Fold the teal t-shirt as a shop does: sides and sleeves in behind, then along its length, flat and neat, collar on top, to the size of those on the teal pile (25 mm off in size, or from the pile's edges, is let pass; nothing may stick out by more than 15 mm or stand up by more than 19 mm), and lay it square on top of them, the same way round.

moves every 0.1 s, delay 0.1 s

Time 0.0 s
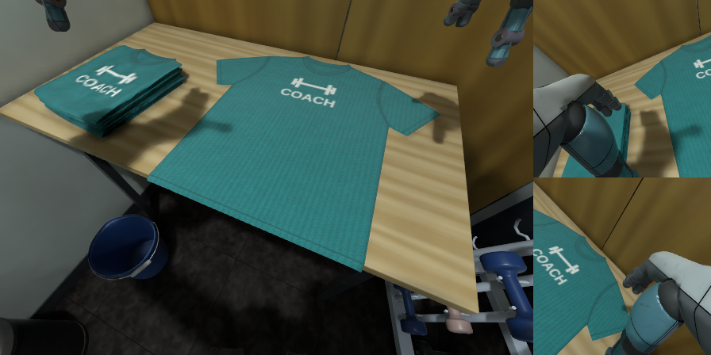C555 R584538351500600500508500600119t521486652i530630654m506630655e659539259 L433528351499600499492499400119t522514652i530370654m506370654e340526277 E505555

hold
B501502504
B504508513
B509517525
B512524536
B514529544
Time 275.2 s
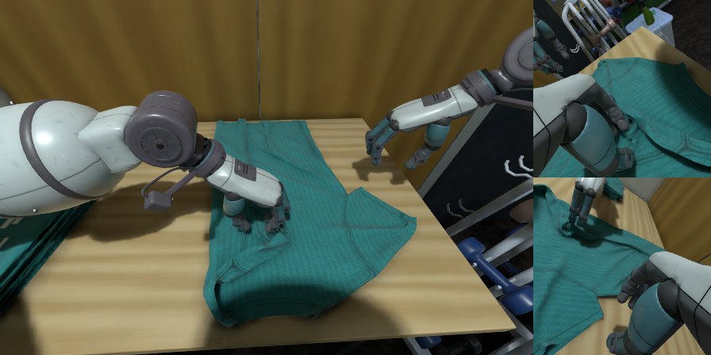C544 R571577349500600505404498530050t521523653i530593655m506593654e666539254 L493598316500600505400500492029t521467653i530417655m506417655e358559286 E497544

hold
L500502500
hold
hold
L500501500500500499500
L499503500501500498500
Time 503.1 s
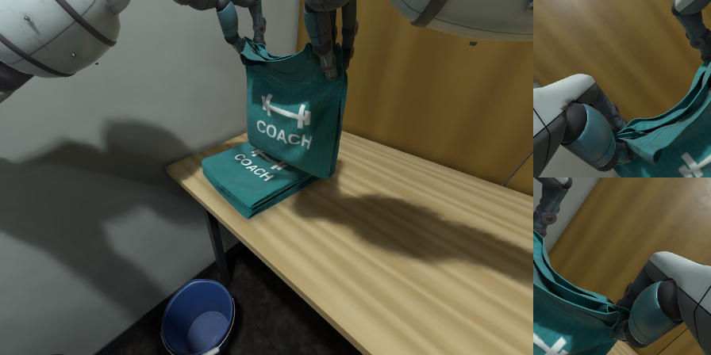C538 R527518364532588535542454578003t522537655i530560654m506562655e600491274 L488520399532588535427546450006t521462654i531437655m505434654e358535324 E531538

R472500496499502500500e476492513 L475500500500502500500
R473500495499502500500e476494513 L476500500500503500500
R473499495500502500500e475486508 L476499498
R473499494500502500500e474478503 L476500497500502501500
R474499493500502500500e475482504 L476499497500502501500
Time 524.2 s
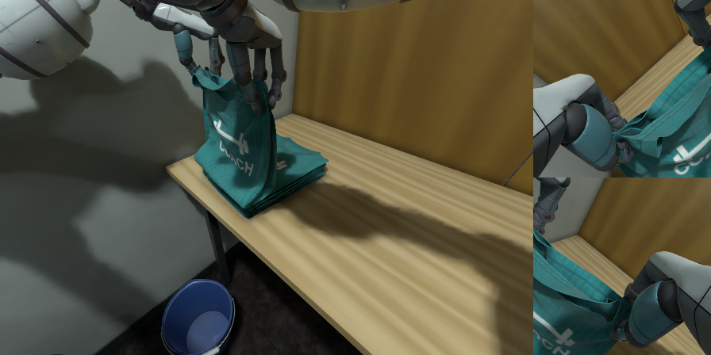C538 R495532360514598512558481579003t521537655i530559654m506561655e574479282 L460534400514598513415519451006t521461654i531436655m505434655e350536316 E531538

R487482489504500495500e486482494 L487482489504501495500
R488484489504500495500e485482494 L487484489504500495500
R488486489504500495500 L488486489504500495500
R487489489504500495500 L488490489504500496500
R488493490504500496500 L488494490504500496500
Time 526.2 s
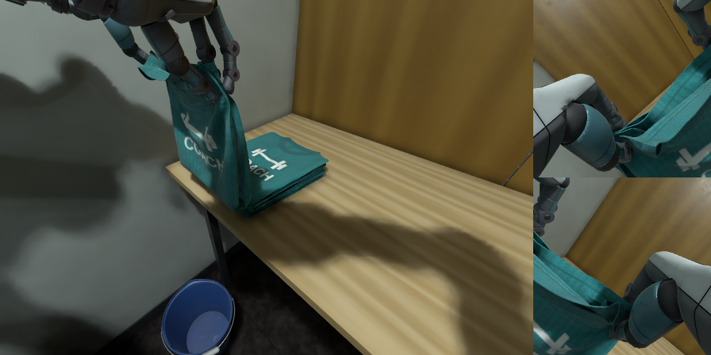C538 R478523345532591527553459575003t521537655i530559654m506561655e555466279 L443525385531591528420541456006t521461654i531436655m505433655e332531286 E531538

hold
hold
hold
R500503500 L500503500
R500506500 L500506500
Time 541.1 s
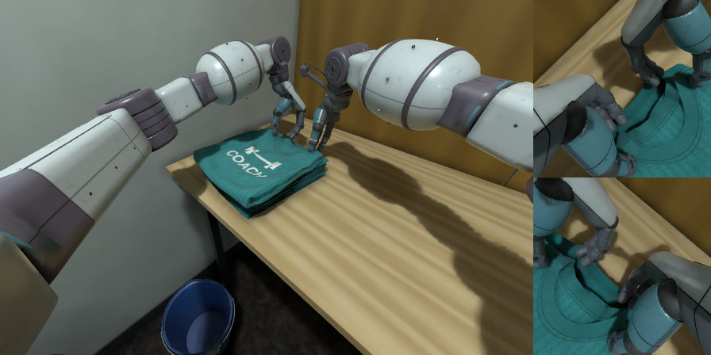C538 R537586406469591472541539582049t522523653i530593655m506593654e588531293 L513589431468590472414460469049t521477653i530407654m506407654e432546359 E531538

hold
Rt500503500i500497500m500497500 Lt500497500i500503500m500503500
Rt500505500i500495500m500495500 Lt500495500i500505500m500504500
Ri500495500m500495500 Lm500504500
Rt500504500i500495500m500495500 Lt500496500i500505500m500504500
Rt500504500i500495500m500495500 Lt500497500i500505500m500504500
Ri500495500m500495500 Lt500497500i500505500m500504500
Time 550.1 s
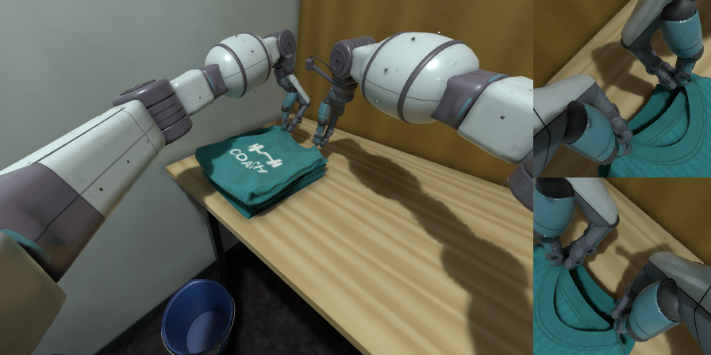C538 R541583411469591472541539582000t519548653i531561654m506564654e584530295 L516585435468590471414460469000t521453654i530436655m505435654e441542360 E531538

Rt501504499i500504500
Ri501504500
Ri501504500
Rt501503499i501504500
Ri500504500
Ri500504500
R500500500499500500500i501505500
R501500500499500501500t501495500i501512502m500508501
R501500500499500501500t501481501i501522501m500518501
R501501500499500501500t500474500i499526500m500521500
R500501500498500501500t500480500i499518499m500514499
R501501500498501501500t500490499i499510499m500512499
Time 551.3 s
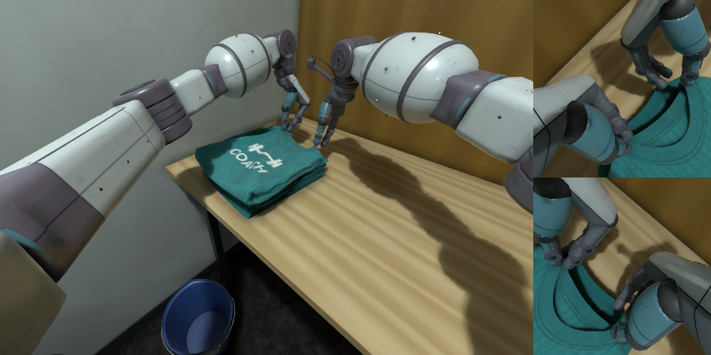C538 R541583411467590471541541581036t520529653i531587656m506583655e583531295 L516585435468590472414460469000t521453654i530436655m505435654e441542360 E531538

R502500500499501501500t501497500m500507500
R502500500499500501500t501500500i500501500
R502501500499500501500
R501501500498501501500
R501501499498501501500i499499499
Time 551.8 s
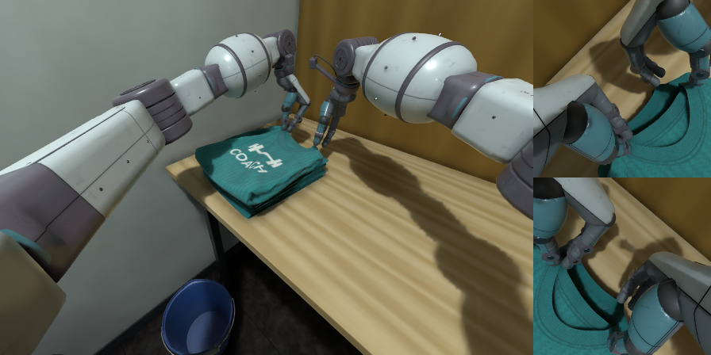C538 R542583411465588469541544580048t521523653i531593655m505592654e582531296 L516585435468590472414460469000t521453654i530436655m505435654e441542360 E531538

R501501499499501501500
R501502498499501501500
R501502497499500501500
R501502497499500501500
R500501498
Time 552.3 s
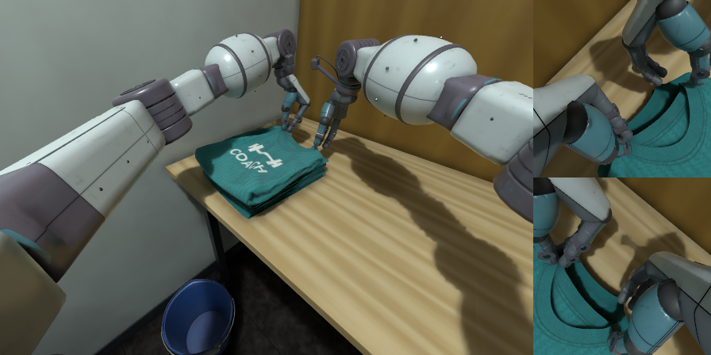C538 R542584410463587467541547578048t521524653i530592654m505592654e582532296 L516585435468590471414460469000t521453654i530436655m505435654e441542360 E531538

R498500497
R497500496e504496499
R496500496
R495500495
R495501494
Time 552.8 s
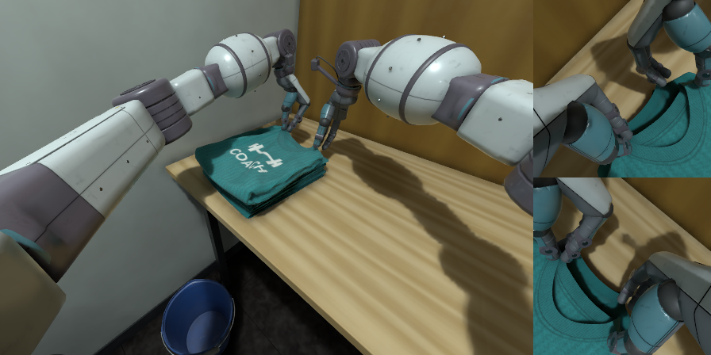C538 R540584408463587467541547578048t521524653i530592654m505592654e585531295 L516585435468590471414460469000t521453654i530436655m505435654e441542360 E531538

R496501495
R497500496
R497500496
R498500497
hold
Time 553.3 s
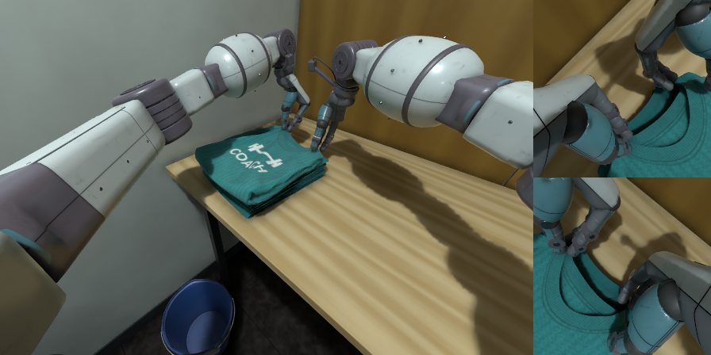C538 R538584405463587467541547578048t521524653i530592654m505592654e587531293 L516585435468590471414460469000t521453654i530436655m505435654e441542360 E531538

hold
R499500500
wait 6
Rt500502500i500499500m500498500
Rt500505500i500496500m500495500
hold
Rt500504500i500497500m500495500
Rt500504500i500497500m500495500
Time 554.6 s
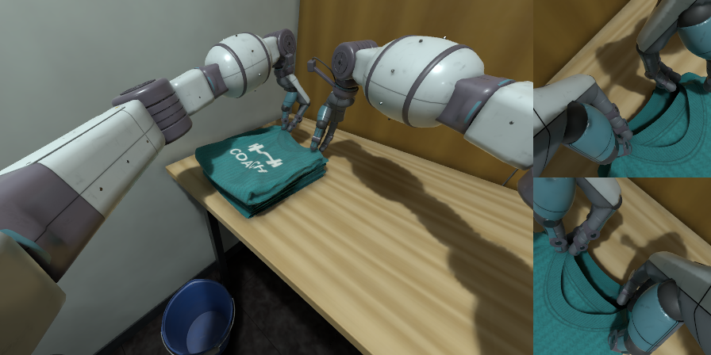C538 R538584405463587467541548578039t521528653i530588654m506587654e587531294 L516585435468590471414460469000t521453654i530436655m505435654e441542360 E531538

Rt500504500i500497501m500495500
Rt500504500i500497501m500495500
Rt500504500i500496500m500495500
Rt500504500i500494500m500495500
Rt500504500i500494500m500495500
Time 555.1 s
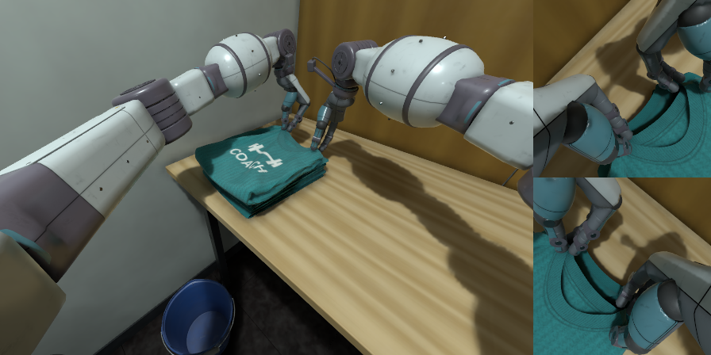C538 R538584405463587467541548578027t521534653i529583655m506579655e587531294 L516585435468590471414460469000t521453654i530436655m505435654e441542360 E531538

Rt500504500i500494500m500495500
Rt500504500i500494500m500495500
Rt500504500i500494500m500495500
Rt500505500i500494500m500495500
Rt500505500i500493500m500495500
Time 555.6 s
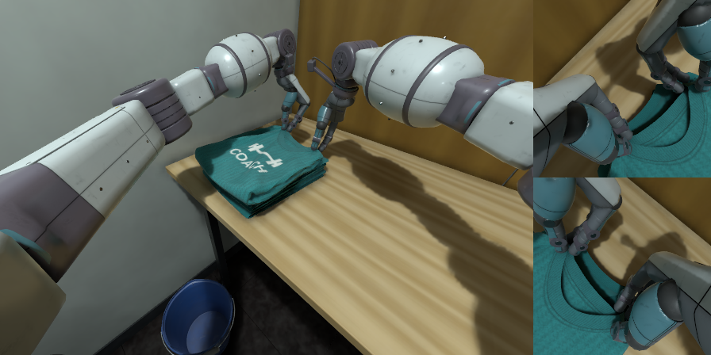C538 R538584405463587467541548578012t522540653i529573655m506571655e587531294 L516585435468590471414460469000t521453654i530436655m505435654e441542360 E531538

Rt500505500i500493500m500495500
Rt500505500i500493500m500494500
Rt500505500i500492499m500494500
Rt500505500m500495500
Rt500506500
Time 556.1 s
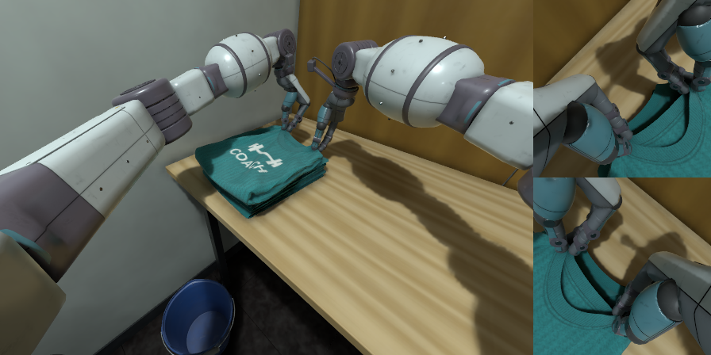C538 R538584405463587467541548578000t521545654i530565656m505562655e587531294 L516585435468590471414460469000t521453654i530436655m505435654e441542360 E531538

Rt500503499
Rt501511497i500491497m501497498
Rt502517494i499486495m501495497
Rt502522493i499484494m501494497
hold
hold
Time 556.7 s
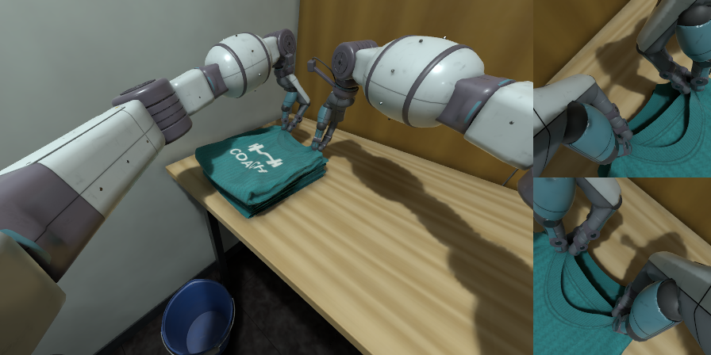C538 R538584405463587467541548578000t520548654i530563655m507557653e587531294 L516585435468590471414460469000t521453654i530436655m505435654e441542360 E531538

Rt503520493
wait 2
R500501500
hold
R500501500
R500501500
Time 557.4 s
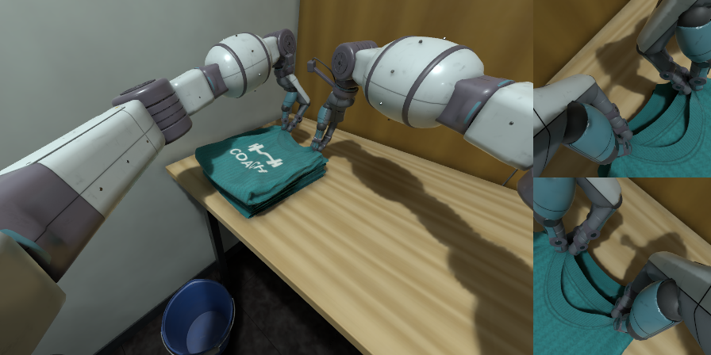C538 R538584405463587467541548578000t520549654i531562655m507557653e587532294 L516585435468590471414460469000t521453654i530436655m505435654e441542360 E531538

hold
R500501500
hold
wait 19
R501500501
R502500502 L501500501
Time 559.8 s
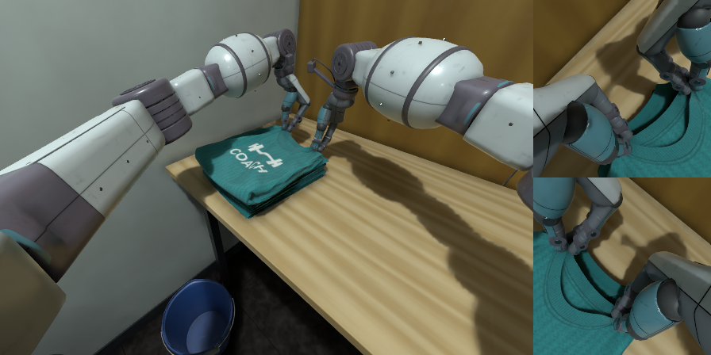C538 R538585405463587467541548578000t520549654i531562655m507557653e587532294 L516585435468590471414460469000t521453654i530436655m505435654e441542360 E531538

R502499502
R502499502 L501500501
R503499503 L501500501
R503499504 L501500501
R503499504 L501500502
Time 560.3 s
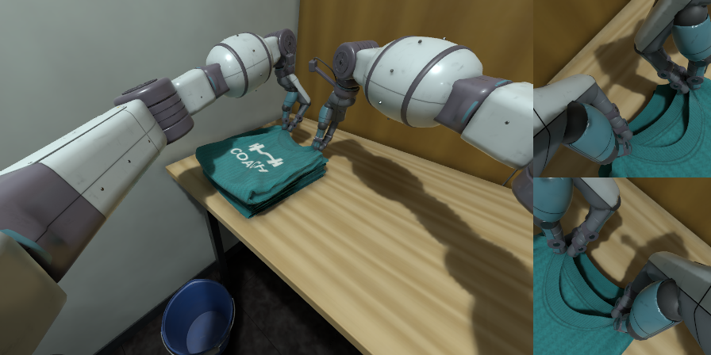C538 R540584407463587467541548578000t520549654i531562655m507557653e585532294 L517584436468590472414460469000t521453654i530436655m505435654e442542360 E531538

R503499504
R503498504 L501499501
R502498503 L501499501
R502499503 L501500501
R502499503 L501500501
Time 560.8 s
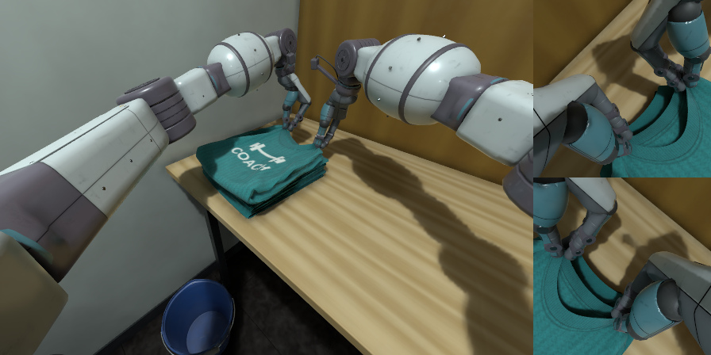C538 R541583408463587467541548578000t520549654i531562655m507557653e583532295 L517584436468590471414460469000t521453654i530436655m505435654e443542360 E531538

R502499503 L502500501
hold
R501500501
hold
hold
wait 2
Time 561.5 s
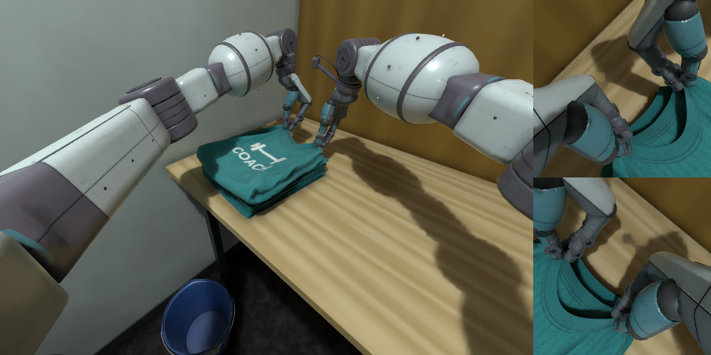C538 R542583409463587467541548578000t520549654i531562655m507557653e582531296 L518584437468590472414460469000t521453654i530436655m505435654e444541360 E531538

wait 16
R501500500 L500500501
R502500501 L501500502
R503500501 L502500502
R503500501 L502500502
R503500501 L502499502
R503500501 L502499503
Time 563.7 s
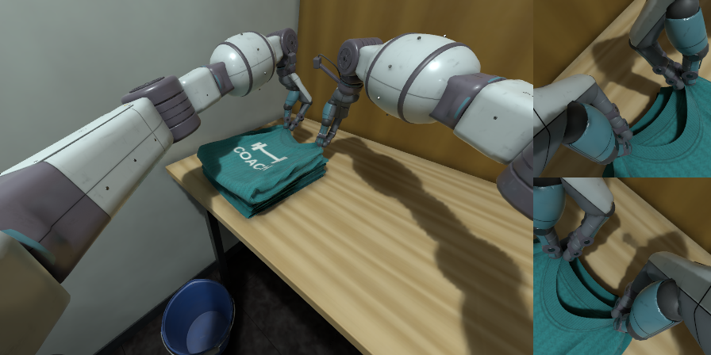C538 R543583410463587467541548578000t520549654i531562655m507557653e582531296 L519584438468590471414460469000t521453654i530436655m505435654e446541360 E531538

R504500501 L502499503
R505500501 L503500503
R504500501 L503499503
R504499502 L502499503
R503499502 L502499503
